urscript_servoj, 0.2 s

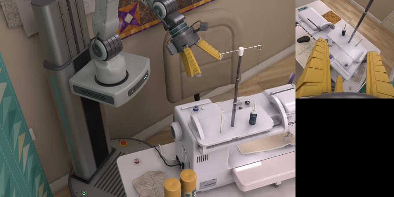R joints 14 7 106 25 150, 540 -122 441, 65 -17 -74, 15 -93 34, 100. Torso joints 504. Camera 890 -1065 1144, -41 66 -63, 88 48 -6
servoj([0.2491, 0.1210, 1.8482, 0.4341, 2.6137])
rq_move(1)
set_torso([0.504])

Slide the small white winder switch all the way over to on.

halt
